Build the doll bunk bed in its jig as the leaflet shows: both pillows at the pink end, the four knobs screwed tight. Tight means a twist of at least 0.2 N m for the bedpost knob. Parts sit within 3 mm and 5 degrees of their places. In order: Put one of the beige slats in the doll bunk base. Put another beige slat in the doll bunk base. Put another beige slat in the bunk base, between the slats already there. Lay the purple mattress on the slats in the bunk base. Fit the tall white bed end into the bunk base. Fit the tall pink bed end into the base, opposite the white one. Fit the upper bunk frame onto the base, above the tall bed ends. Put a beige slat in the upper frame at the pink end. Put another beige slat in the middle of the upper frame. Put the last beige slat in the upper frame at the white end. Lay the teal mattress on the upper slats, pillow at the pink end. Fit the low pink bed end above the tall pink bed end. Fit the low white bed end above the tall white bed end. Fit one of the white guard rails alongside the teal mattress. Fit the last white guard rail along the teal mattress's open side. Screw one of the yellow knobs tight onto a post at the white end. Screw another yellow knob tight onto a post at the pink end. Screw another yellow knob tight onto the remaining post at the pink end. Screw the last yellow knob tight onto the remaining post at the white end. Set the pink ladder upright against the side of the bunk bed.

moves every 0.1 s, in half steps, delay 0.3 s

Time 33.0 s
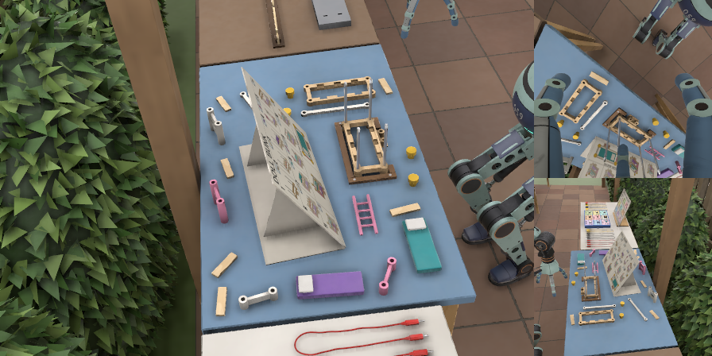C545 R581729612500600500526500403142t500418647i571541647m429541647e662639596

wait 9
R500498497t500501500i499500500m501500500
R500492487t500512500i490494500m510494500
R500488472
R504500443t500511499i491495499m509495499
R504520418t500507499i491495499m509495499
R504534405t500506500i490495500m510495500
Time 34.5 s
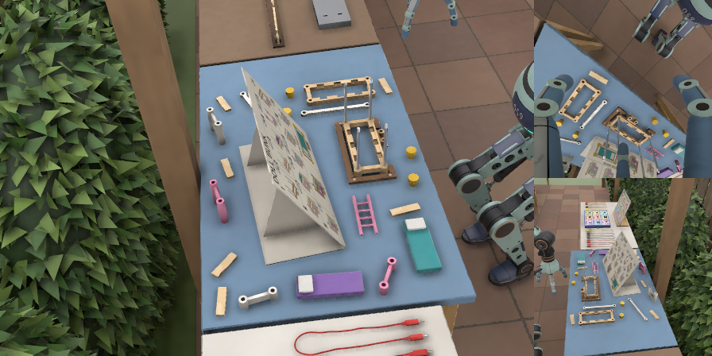C545 R581727609500600500526500403129t500428647i563536647m437536647e663638596

R503540401498502501500t500505500i490494500m510494500
R504540402t500506500i489494500m511494500
R504542399t500507500i490494500m510494500
R500544398t500508500i490494500m510494500
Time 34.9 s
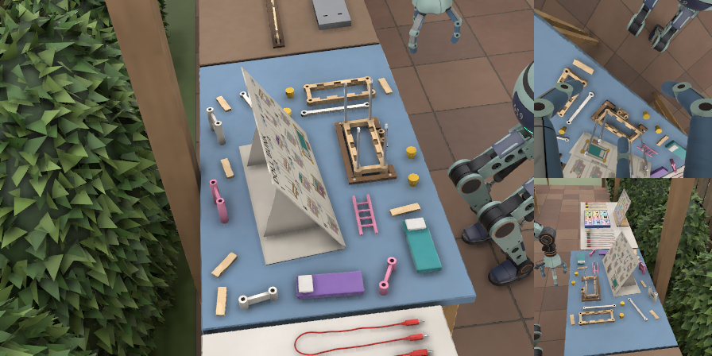C545 R582734589500600501525501403107t500436647i552530647m448530647e662638598

R496544401t500508500i490494496m510494496
R493544401497502500500t500508500i490494493m510494493
R489544399t500509500i489494488m511494488
R483544401t500510499i490494489m510494489
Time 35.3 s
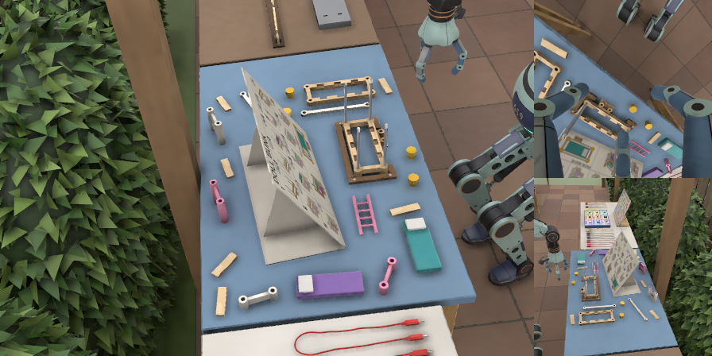C545 R582743568500600501525501403082t500445647i540523646m460523646e654640596

R478544402t500512493i496498494m504498494
R474544403t500512490i497498497m503498497
R468544405t500512488
R464546406t500509495i497498498m503498498
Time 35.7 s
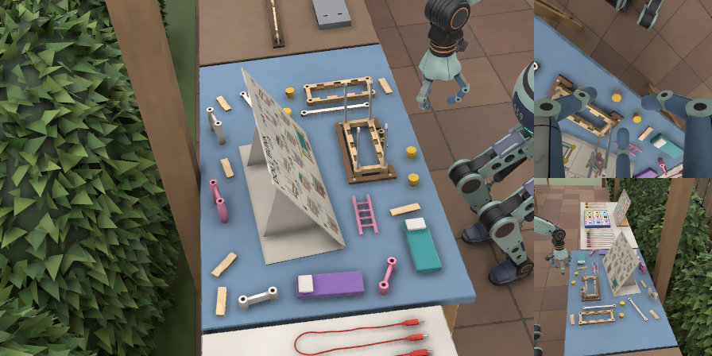C545 R578752547501600501524501403055t500457645i527516634m473516634e641645587

R461546406497502500500t500506501i490494495m510494495
R458544408t500497503i499500500m501500500
R455544408t500500497i502501501m498501501
R456544412t500501496i500500501m500500501
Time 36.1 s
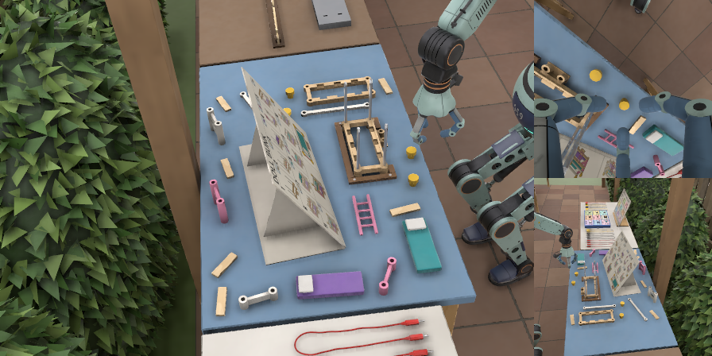C545 R571762527501600501524501403041t500470636i524514631m476514631e629655574

R456548412t500502496i503501501m497501501
R458550418498502501500
R464550429
R475544453
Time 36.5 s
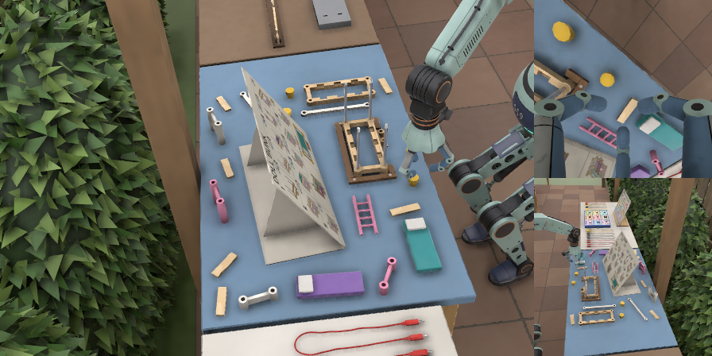C545 R562771507501600501523500403040t500470633i524514632m476514632e619670560

R485534478
R492518493
hold
hold
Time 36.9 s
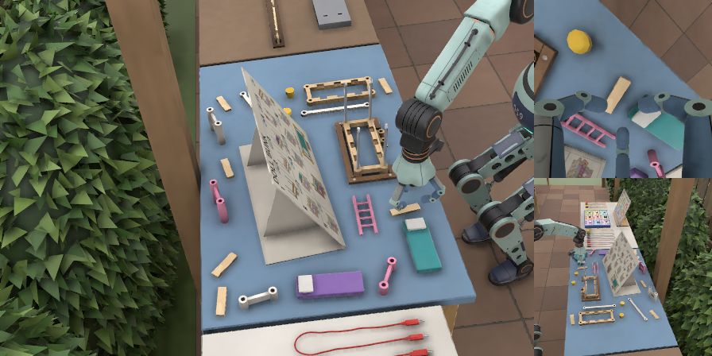C545 R556780496501600500522500403044t500470633i526515632m474515632e613682551

hold
R497514505500500503500
R493528508
R493540508
R495544504
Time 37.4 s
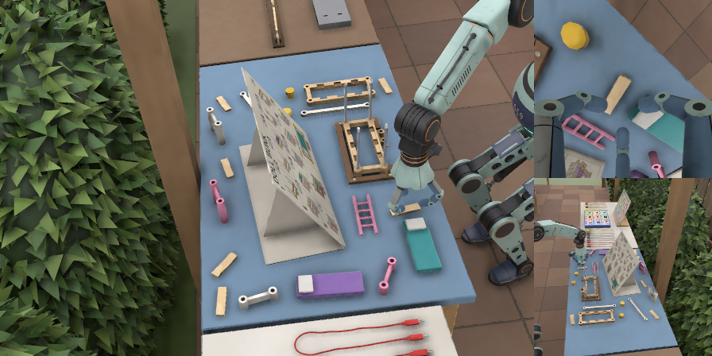C545 R556781496500600500522500403044t500470633i526515632m474515632e613683551

R498538501
R500526500
R500512500
hold
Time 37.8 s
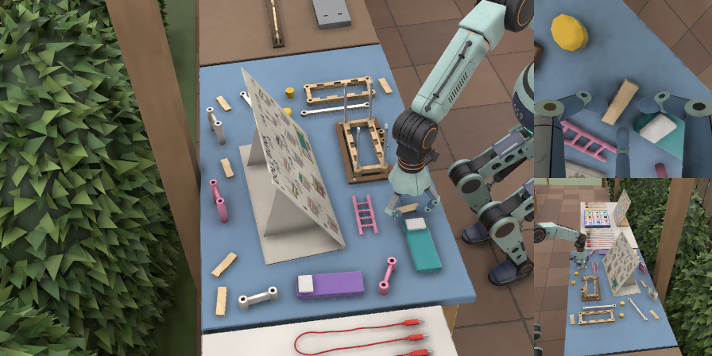C545 R555790498500600500522500403044t500470633i526515632m474515632e611687550

hold
Rt500506500i496498500m504498500
hold
Rm504498500
Rt500503501i496498501m504498501
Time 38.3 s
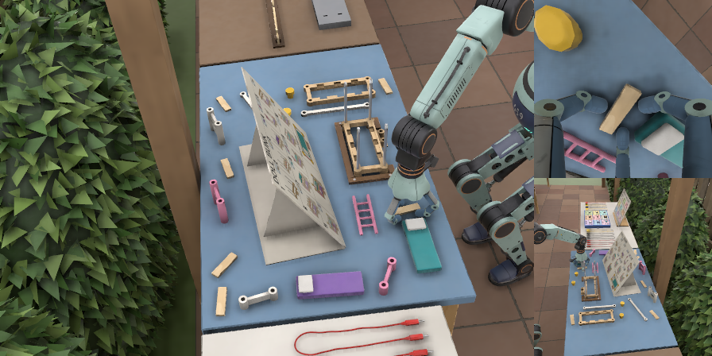C545 R554792498499600500522500403044t500470632i526515632m474515632e611687550

Rm504498501
Rt500502501i496498501
Rt500503500i496498500m504497500
Rt500498500i496498500m505497500
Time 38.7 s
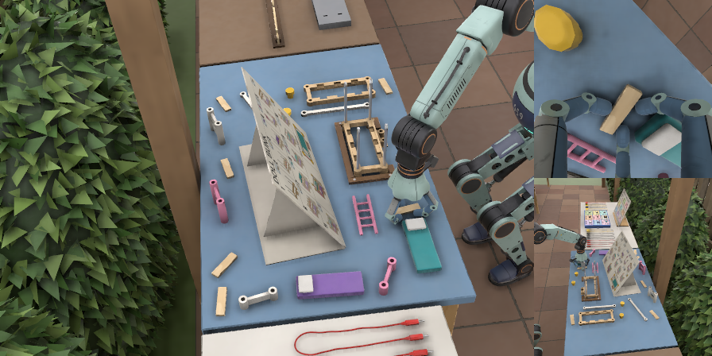C545 R554792498499600500522500403034t500476632i522512632m478512632e611687550

Ri501500500
Rt500501499i499499499m501499499
Rt500505498i497498498m502498498
R501504502t500507497i494496496m504497496
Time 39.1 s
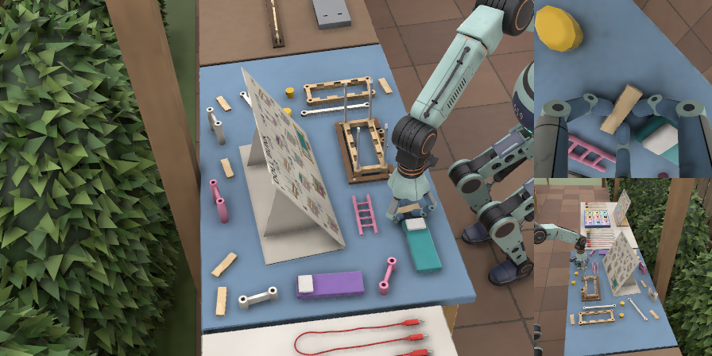C545 R554792498499600500522500403027t500477633i518511632m483510633e611687550

hold
Rt500506498i495495497m505496497
Rt500505499i497495499m503495498
hold
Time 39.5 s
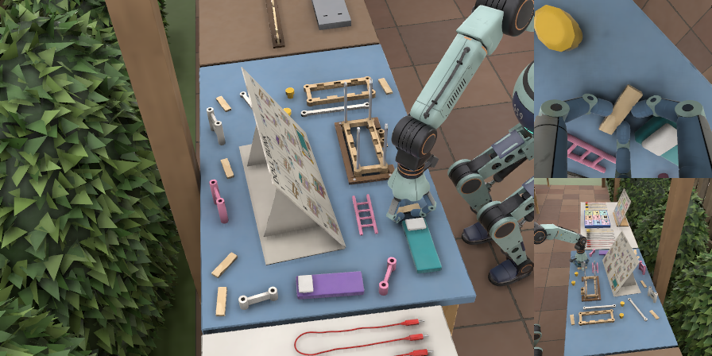C545 R554792498499600500522500403023t500478631i516510631m485510631e611687550

hold
R502494499
R500482500
R498462501500502500500t500506497i499495498
R495444504500510500500
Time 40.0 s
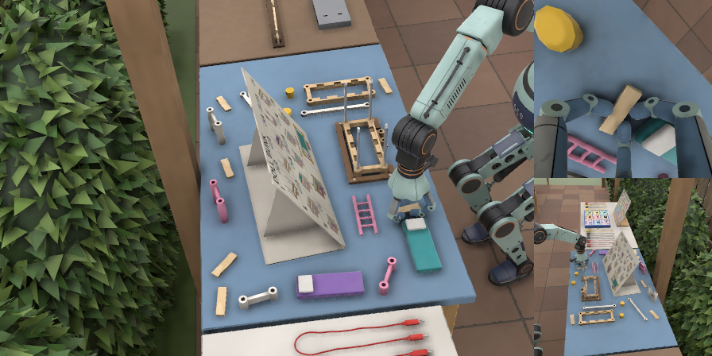C545 R554792498500600500522500403022t500478632i514510631m486510631e611687550

R489424509500526500500
R480414516500544500500i499494497m501495498
R473422521500556500500
R472440522500562500500
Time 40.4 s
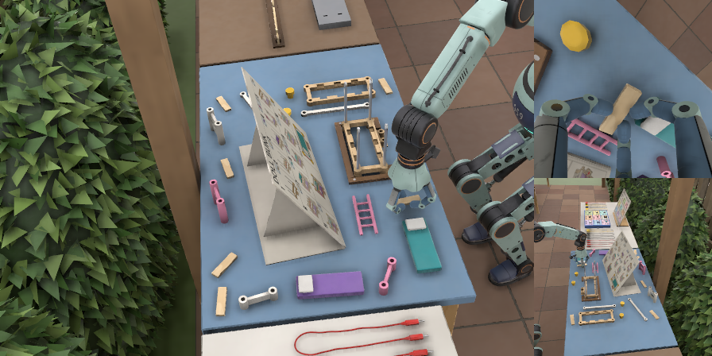C545 R554783498499600500517500401021t500478632i514510631m486510631e612684551

R470454524500564497500
R470460524499564498500i500494498m500494498
R470468524500564500500
R470468524500564500500
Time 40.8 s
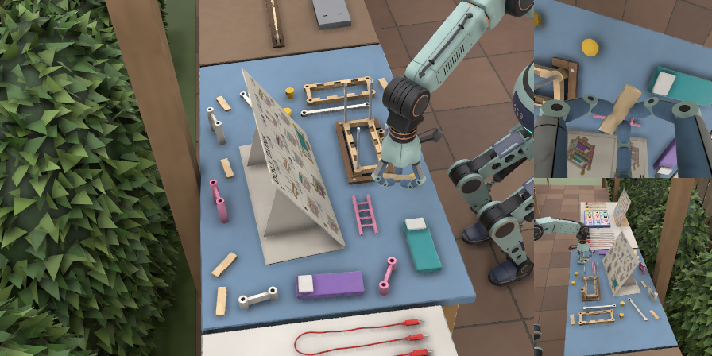C545 R548767503499600500474500403021t500478632i514509631m486510631e613679556

R472470522502564499500
R473470524502562499500
R474470528500564500500
R478470530500564500500
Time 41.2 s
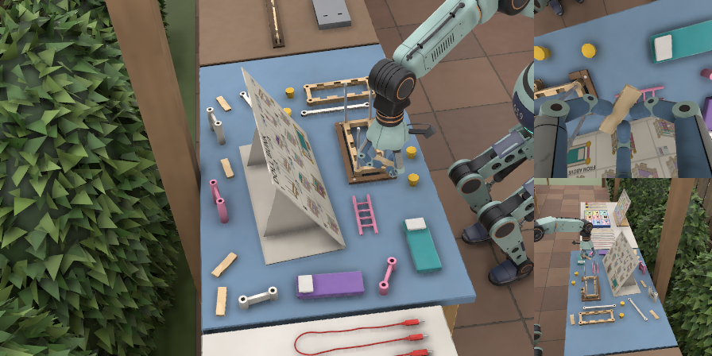C545 R541759509500600501428501430022t500477632i514509631m486509631e610680559

R481468533500564500500
R485468532500562500500
R486466534500562500500
R490466536499564498500
